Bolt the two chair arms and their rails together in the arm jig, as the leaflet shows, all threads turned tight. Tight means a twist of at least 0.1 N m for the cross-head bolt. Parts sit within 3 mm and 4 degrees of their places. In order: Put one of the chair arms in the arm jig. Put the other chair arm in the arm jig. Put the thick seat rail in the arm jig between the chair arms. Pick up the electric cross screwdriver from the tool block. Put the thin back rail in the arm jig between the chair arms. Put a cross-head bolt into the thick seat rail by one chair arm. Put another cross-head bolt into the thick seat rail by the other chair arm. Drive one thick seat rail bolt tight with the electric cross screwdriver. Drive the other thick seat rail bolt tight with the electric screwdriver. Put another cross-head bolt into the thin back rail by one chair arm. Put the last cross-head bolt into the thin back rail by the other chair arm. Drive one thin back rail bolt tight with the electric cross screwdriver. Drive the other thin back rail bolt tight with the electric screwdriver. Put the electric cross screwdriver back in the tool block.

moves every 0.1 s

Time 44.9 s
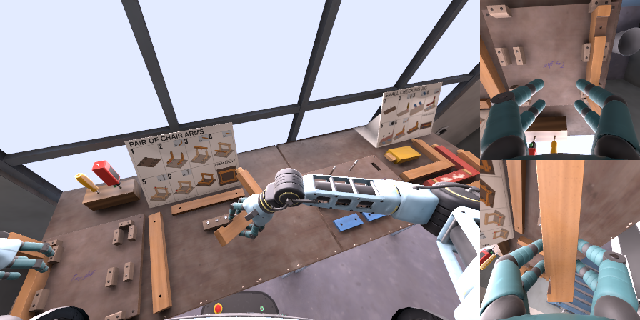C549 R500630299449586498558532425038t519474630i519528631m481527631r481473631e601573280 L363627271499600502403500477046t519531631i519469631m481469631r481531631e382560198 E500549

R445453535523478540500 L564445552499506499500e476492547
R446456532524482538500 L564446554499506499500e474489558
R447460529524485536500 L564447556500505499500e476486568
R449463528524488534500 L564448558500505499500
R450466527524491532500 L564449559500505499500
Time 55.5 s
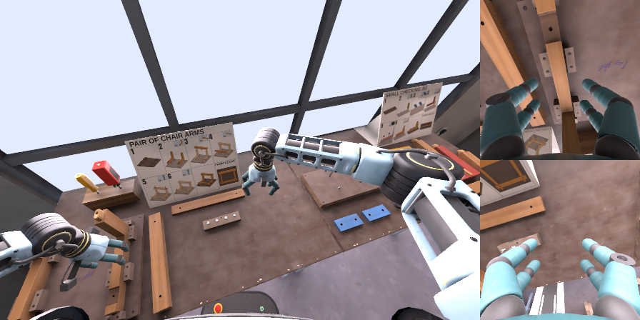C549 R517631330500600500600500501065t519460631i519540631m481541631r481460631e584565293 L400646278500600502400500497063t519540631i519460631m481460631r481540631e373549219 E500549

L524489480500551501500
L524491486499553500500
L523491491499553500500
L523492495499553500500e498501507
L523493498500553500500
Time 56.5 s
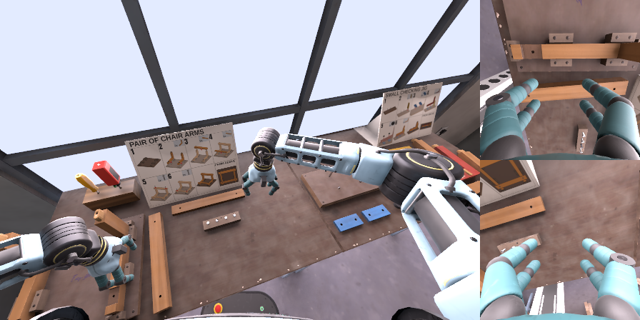C549 R517631330500600500600500501065t519460631i519540631m481541631r481460631e584565293 L416641274500600500481500598063t519540631i519460631m481460631r481540631e372548224 E500549

L517503509500553500500
L517505511500553500500
L516508512500553500500
L516511513500554500500
L514514514500553500500
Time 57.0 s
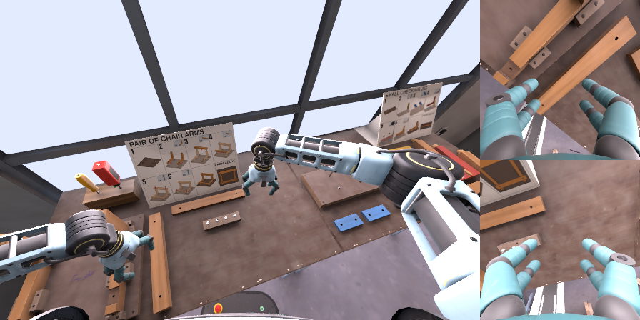C549 R517631330500600500600500501065t519460631i519540631m481541631r481460631e584565293 L422643278500600500543500590063t519540631i519460631m481460631r481540631e372552234 E500549

L513519514501552500500
L512524514501548500500
L510531512501540500500
L508535509500530500500
L505533505500519500500e506514524
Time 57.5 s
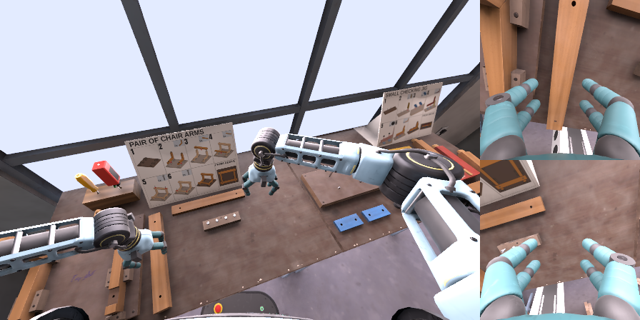C549 R517631330500600500600500501065t519460631i519540631m481541631r481460631e584565293 L426652283500600500588500547063t519540631i519460631m481460631r481540631e373558245 E500549

L503527502e505510518
hold
R501499499 L501508499
hold
L501501499
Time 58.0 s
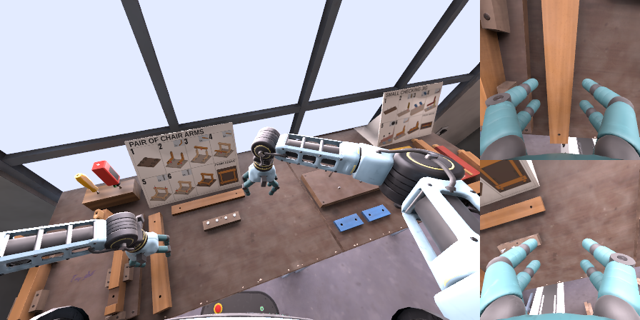C549 R517631330500600500600500501065t519460631i519540631m481541631r481460631e584565293 L427660284500600500593500536063t519540631i519460631m481460631r481540631e375561250 E500549

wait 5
L500500499
hold
hold
hold
L500510500t499495500i500505500m500505500r500495500
L499519502
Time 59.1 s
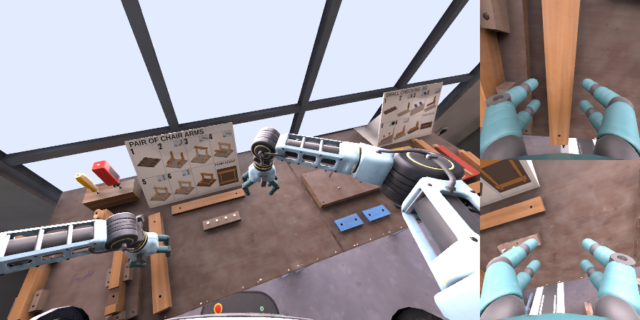C549 R517631330500600500600500501065t519460631i519540631m481541631r481460631e584565293 L427660284500600500593500536063t519540631i519460631m481460631r481540631e375561250 E500549

L499525502501501500500t500495500i500505500r500495500
L500523501t500495500i500505500m500505500r500495500
L501516499t500495500i500505500m500505500r500495500
Lt500495500i500505500m500505500r500495500
L501503499500500500500t500495500i500505500m500505500r500495500
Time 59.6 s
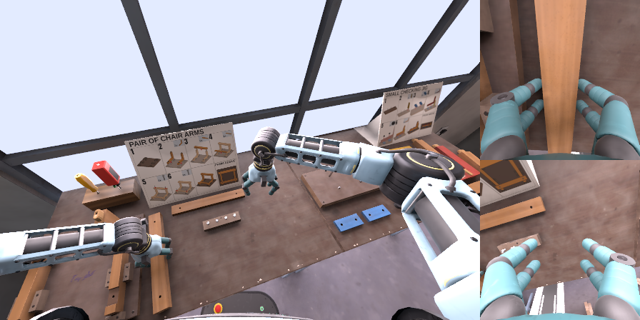C549 R517631330500600500600500501065t519460631i519540631m481541631r481460631e584565293 L427668285500600500594500535047t519531631i519467631m481467631r481533631e377565253 E500549

Lt500495500i500505500m500505500r500495500
Lt500501500i500505500m500505500r500495500
L501499499t500500501i500501500m500501500r500499500
L500495499t500487497i500521494m500521494r500481495
L501490499t500473491i500539483m500539483r500462484
L501480499t500465483i500549470m500549470r500451471
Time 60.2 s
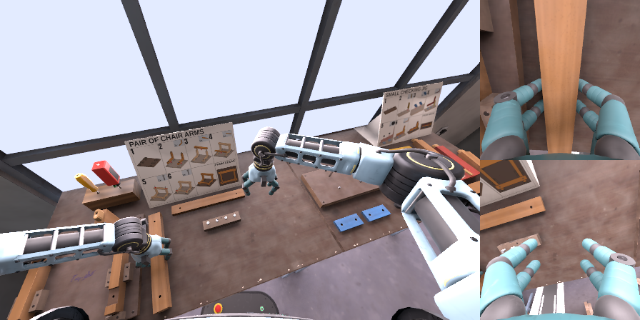C549 R517631330500600500600500501065t519460631i519540631m481541631r481460631e584565293 L427668285500600500594499535039t519527631i519472631m481472631r481528631e377564253 E500549

L501470499i500548471
L501462499t500468485
L501460499
L501465499
L501474499
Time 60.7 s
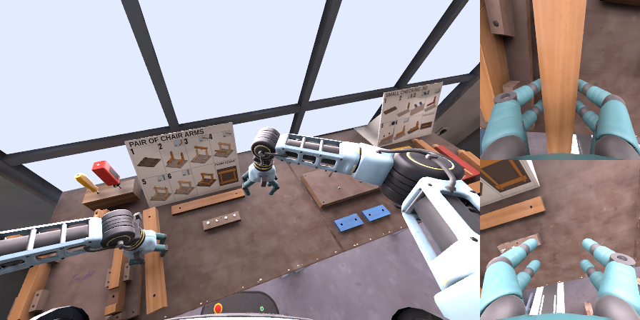C549 R517631330500600500600500501065t519460631i519540631m481541631r481460631e584565293 L427656285500600500593499536037t519526630i519472631m481473631r481526631e374559247 E500549

L501484499
hold
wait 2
L501498499
hold
L501497500
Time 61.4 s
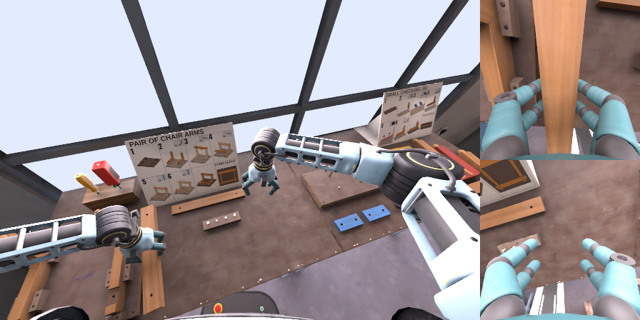C549 R517631330500600500600500501065t519460631i519540631m481541631r481460631e584565293 L427652285500600500594500535037t519526630i519472631m481473631r481526631e373558246 E500549

L501491503500499500500
L501483508500497500500
L499466516500495500500
L497450525500492500500
L494433533500488500500
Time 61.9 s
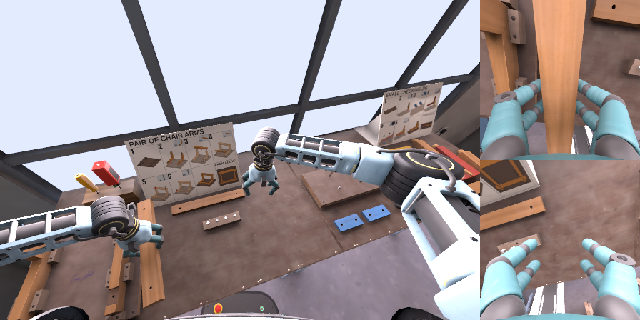C549 R517631330500600500600500501065t519460631i519540631m481541631r481460631e584565293 L426644289501600500592499540037t519526630i519472631m481473631r481526631e373556244 E500549

L490421538500484500500
L482415538500479500500
L472413534500474500500
L457418524500467500500
L442426513500461500500
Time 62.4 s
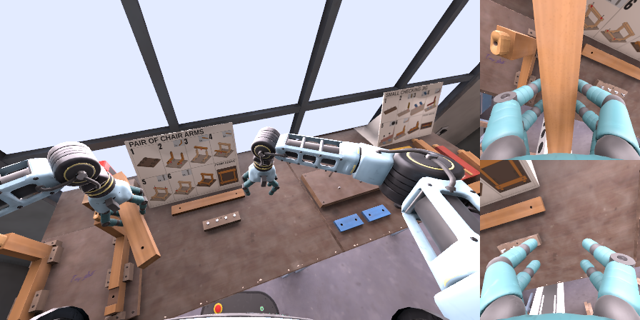C549 R517631330500600500600500501065t519460631i519540631m481541631r481460631e584565292 L418613303501600501577499564037t519526630i519472631m481473631r481526631e372550241 E500549

L427441498499455500500
Re499501500 L417457486499451500500e500498455
L410475477499448500500e502501452
L408491473499447500500e504504455
L410508473499447500500
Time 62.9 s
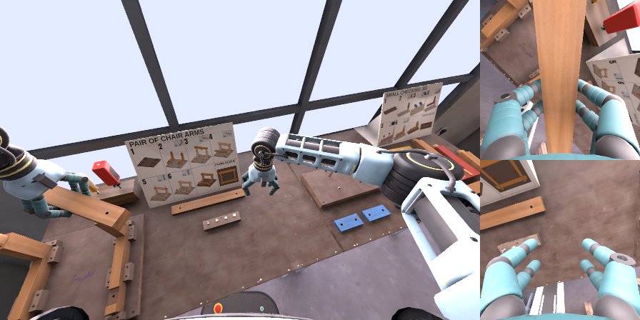C549 R518631330500600500600500501065t519460631i519540631m481541631r481460631e584565293 L388598300502600500525499597037t519526630i519472631m481473631r481526631e372549225 E500549

L416521476499450500500
L433533481499460501500
L453539487499471501500
L473537492
L487529495500491502500
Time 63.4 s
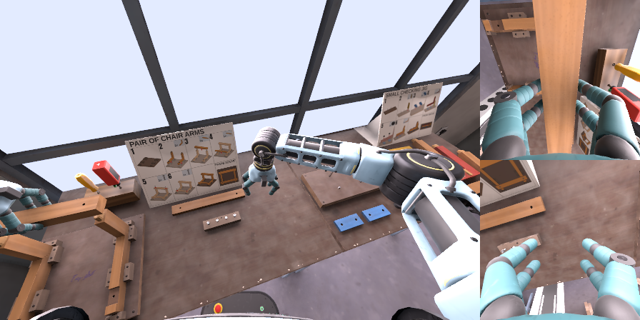C549 R518631330500600500600500501065t519460631i519540631m481541631r481460631e584565293 L364608295503600500477501597037t519526630i519472631m481473631r481526631e373549218 E500549

L495518497
hold
hold
hold
hold
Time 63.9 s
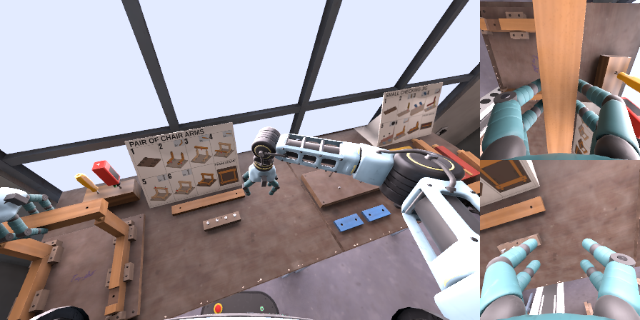C549 R518631330500600500600500501065t519460631i519540631m481541631r481460631e584565293 L362614294501600500472500596037t519526630i519472631m481473631r481526631e373549218 E500549

hold
L501503499
L501507500501501500500
L501510500
L501511500
L501510499
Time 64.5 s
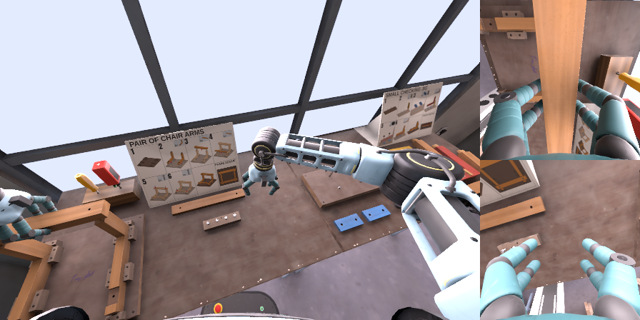C549 R518631330500600500600500501065t519460631i519540631m481541631r481460631e584565293 L362617294501600501473500596037t519526630i519472631m481473631r481526631e373549219 E500549

L501510499
L501508499
L501507499
L501506499
L501505499
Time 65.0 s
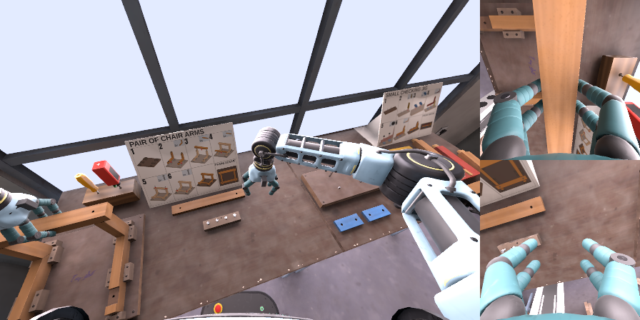C549 R518631330500600500600500501065t519460631i519540631m481541631r481460631e584565293 L362621294501600501473500596037t519526630i519472631m481473631r481526631e373549220 E500549

L501503499
hold
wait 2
L501501499500500500500t500483495i500528490m500528490r500473490
Lt500499500i500500501m500500501r500499500
L501500499t500502500i500498500m500498500r500502500
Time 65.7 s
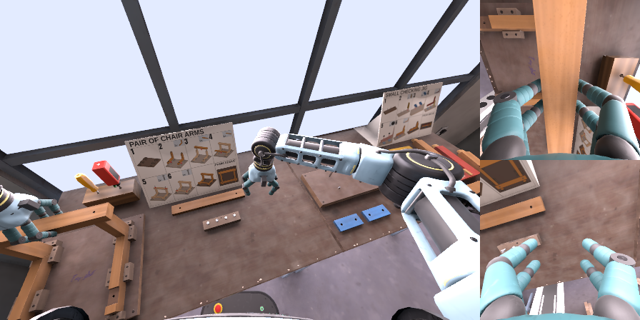C549 R517631330500600500600500501065t519460631i519540631m481541631r481460631e584565293 L361622295501600500473500596039t519527630i519472631m481472631r481527631e372549221 E500549

L501499499t500504500i500496500m500496500r500504500e499503499
L501492498t500506500i500494499m500494499r500506500e499503498
L501481499t500507500i500494499m500494499r500507500e501503497
L502466503500499500500t500504501i500497500m500496500r500504500
L504455511500496500500m500499500
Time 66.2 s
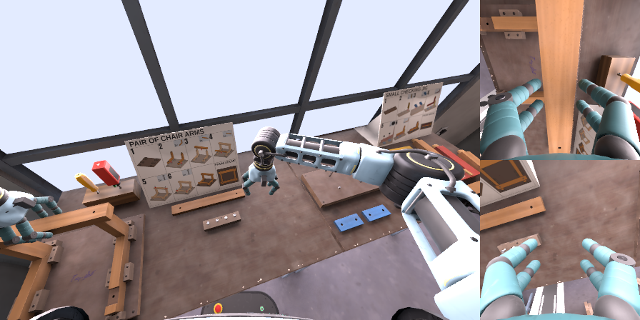C549 R518631330500600500600500501065t519460631i519540631m481541631r481460631e584565293 L361619294501600501473500596053t519534630i519465631m481465631r481534631e373549219 E500549

L508449532500488500500
L512450554499479501500
L516461576499467501500
L520475590499458501500
L522492596500454501500e514500597
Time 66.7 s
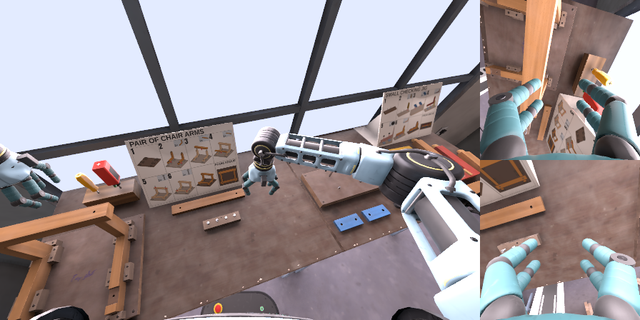C549 R518631330500600500600500501065t519460631i519540631m481541631r481460631e584565293 L364602311501600500451500587054t519535631i519465631m481465631r481535631e372549239 E500549

L523505594500455501500e525500596
L521517581500463502500e530502585
L517525565501472502500
L511527542502483502500
L506525523502491502500
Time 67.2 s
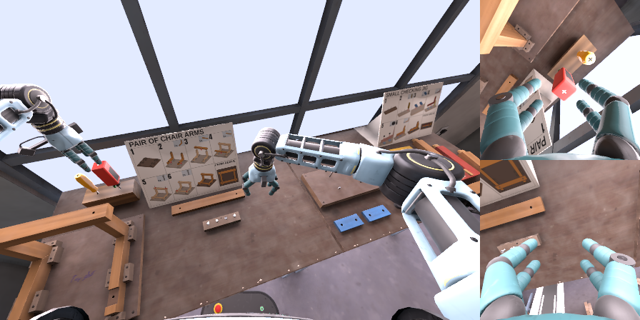C549 R518631329500600500600500501065t519460631i519540631m481541631r481460631e584565292 L372607344501600499414501551054t519535631i519465631m481465631r481535631e382550268 E500549

L503517509
hold
hold
L501501499
hold
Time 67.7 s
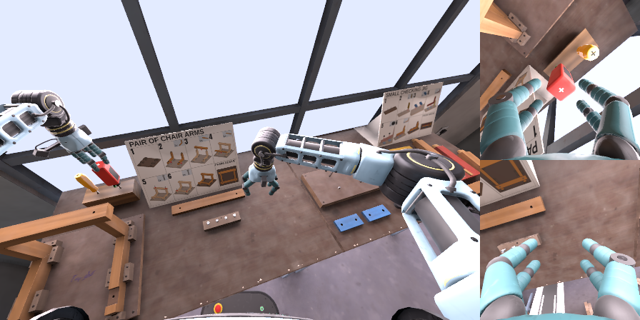C549 R518631330500600500600500501065t519460631i519540631m481541631r481460631e584565292 L373611347499600500412500548054t519535631i519465631m481465631r481535631e384552271 E500549

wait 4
L502499498
hold
hold
hold
L501517499t500495500i500505500m500505500r500495500
L500535499500499500500
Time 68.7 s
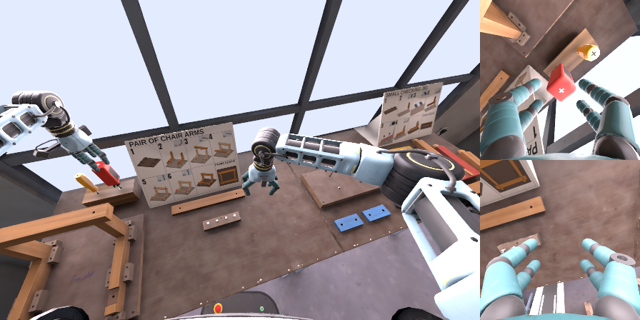C549 R518631330500600500600500501065t519460631i519540631m481541631r481460631e584565292 L373612347499600500412499548053t519535631i519465631m481465631r481535631e383552270 E500549

L500548500t500495500i500505500m500505500r500495500
L500550500t500495500i500505500m500505500r500495500
L500545499500500500500t500495500i500505500m500505500r500495500
L501537498t500495500i500505500m500505500r500495500
L501525498t500494500i500505500m500505500r500495500
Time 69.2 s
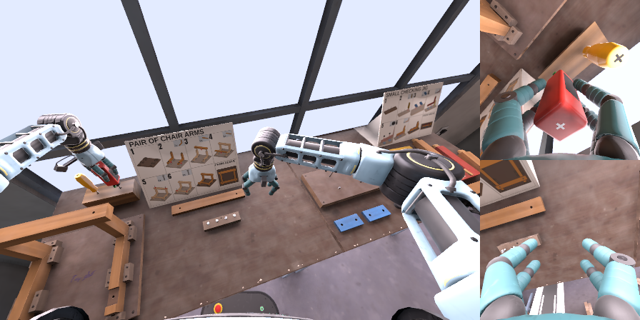C549 R518631329500600500600500501065t519460631i519540631m481541631r481460631e584565292 L372630347500600499412500547037t519526631i519473631m481473631r481527631e386558273 E500549

Lt500494500i500505500m500505500r500495500
Lt500494500i500505500m500505500r500495500
Lt500494500i500505500m500505500r500495500
Lt500497500i500505500m500505500r500495500
Lt500500499i500505500m500501500r500501500
L501494498t500492497i500511497m500511497r500490497
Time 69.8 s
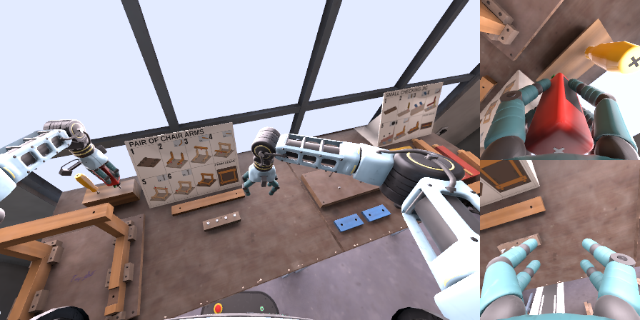C549 R518631330500600500600500501065t519460631i519540631m481541631r481460631e584565292 L372634347500600499412500548024t519519632i519479632m481478632r481521631e387560274 E500549

L501488499t500479491i500529486m500530486r500471486
L501476499t500468483i500542472m500544472r500456472
L502465499t500468481i500544467m500545467r500455468
L502455498r500457469
L502453498m500544468
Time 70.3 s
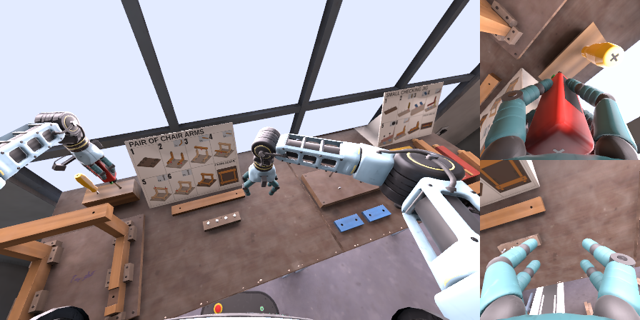C549 R518631329500600500600500501065t519460631i519540631m481541631r481460631e584565292 L372626347500600500412500548016t520515630i519483630m481481630r481518630e385557272 E500549

L502459498t498471483i500543468
L501468499
L501480499
hold
hold
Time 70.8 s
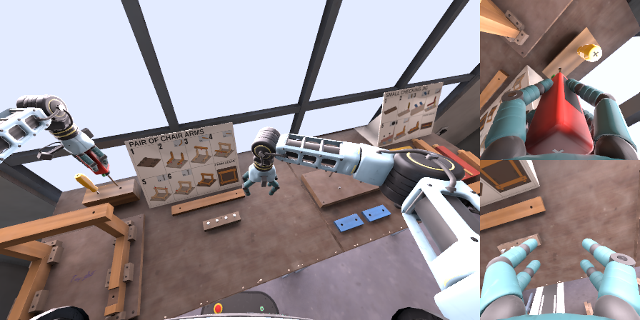C549 R518631329500600500600500501065t519460631i519540631m481541631r481460631e584565292 L372615347500600500412500547016t519515630i519483630m481481630r481518630e384553271 E500549

hold
hold
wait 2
R501493499 L503492497
R501483498 L505485495
R501465498 L509474486
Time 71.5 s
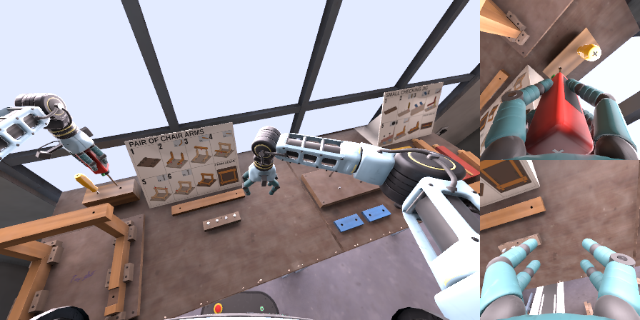C549 R518629329500600500600500501065t519460631i519540631m481541631r481460631e585564292 L373613347499600499412500548016t519515630i519483630m481481630r481518630e384552270 E500549

R501450498 L514465477
R502442499 L521458471
R501441498 L527456472
R502452498 L532461483
R501465499 L534470496
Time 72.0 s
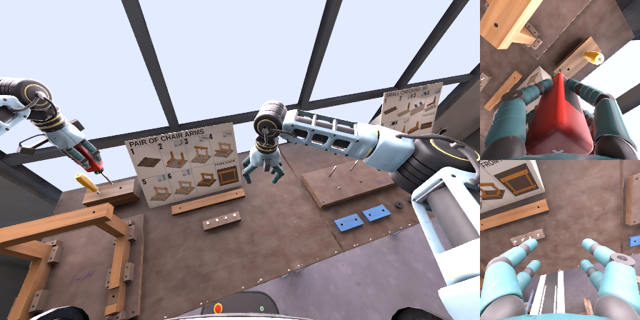C549 R518612330500600501600500501065t519460631i519540631m481541631r481460631e586556293 L379601339499600500412499547016t519515630i519483630m481481630r481518630e378549262 E500549

R501480500 L530480505
R501490500 L524487509
hold
L508495502
hold
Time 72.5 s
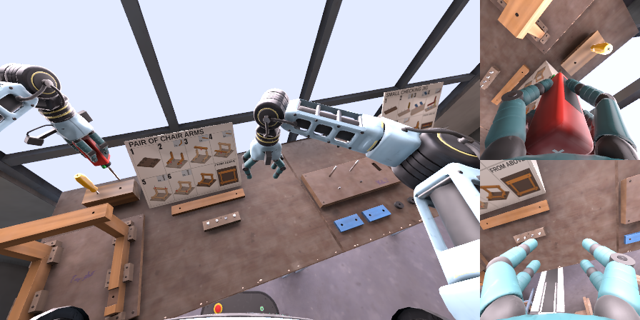C549 R517605329500600500600500501065t519460631i519540631m481541631r481460631e585554293 L388595341499600499412500547016t519515630i519483630m481481630r481518630e380548264 E500549

hold
hold
hold
hold
hold
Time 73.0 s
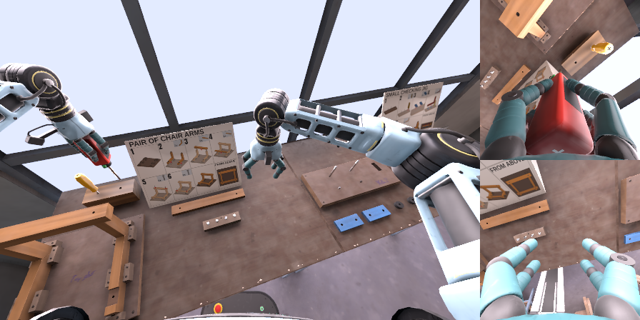C549 R518605329500600500600500501065t519460631i519540631m481541631r481460631e585554293 L388594341500600499412500548016t519515630i519483630m481481630r481518630e380548265 E500549

B500502503
B501507511
B503515523
B504524535
B505532546
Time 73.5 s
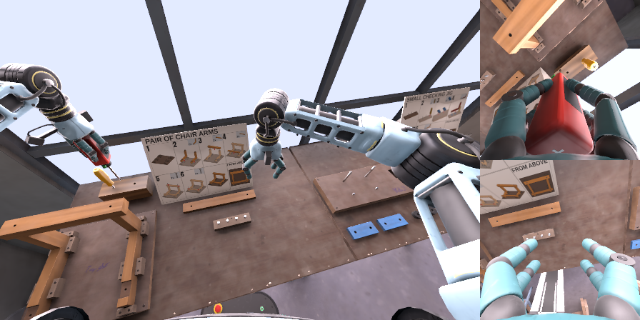C549 R517605330499600500600501501065t519460631i519540631m481541631r481460631e583554294 L387594341499600499412499547016t519515630i519483630m481481630r481518630e378548265 E500549

L495501499 B506539557
Lt499472484i501543468m501544468r501457469 B507544566
B506549572
B506552576
Li501543467m501544467r501457468 B507554580
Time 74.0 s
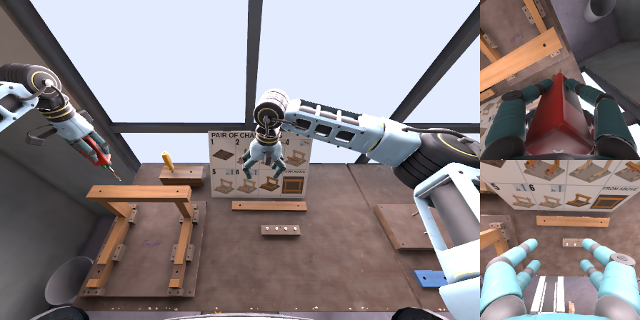C549 R517605329500600500600500501065t519460631i519540631m481541631r481460631e585554293 L388594341499600499412500547016t520515630i519483630m481481630r481518630e379548264 E500549

Li501543467m501544467r501457468 B507554581
Li501543467m501544467r501457468 B507554579
Li501543468m501544468r501457469 B506552576
Li501543468m501544468r501457469 B506548571
Li501543467m501544467r501457468 B506543564
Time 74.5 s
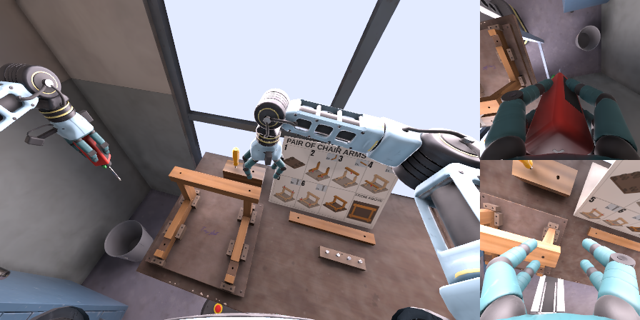C549 R518605329500600500600500501065t519460631i519540631m481541631r481460631e591554290 L388595341500600499412500547016t520515630i519483630m481481630r481518630e384548266 E500549

Li501543467m501544467r501457468 B506537555
Li501543467m501544467r501457468 B505530545
Li501543467m501544467r501457468 B503522533
Li501543467m501544467r501457468 B502514521
Li501543467m501544467r501457468 B501506509
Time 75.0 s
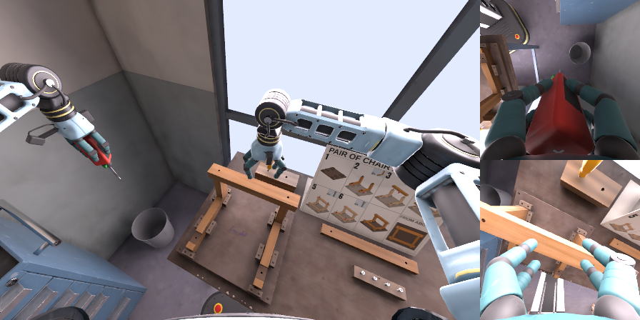C549 R519605329500600500600500501065t519460631i519540631m481541631r481460631e588554293 L389595341500600499412500548016t520515630i519483630m481481630r481518630e382548265 E500549

Li501543467m501544467r501457468
Li502543467m502544467r502457468
Li502543467m502544467r502457468
Li502543467m502544467r502457468
Lt498472485i502543467m502544467r502457468
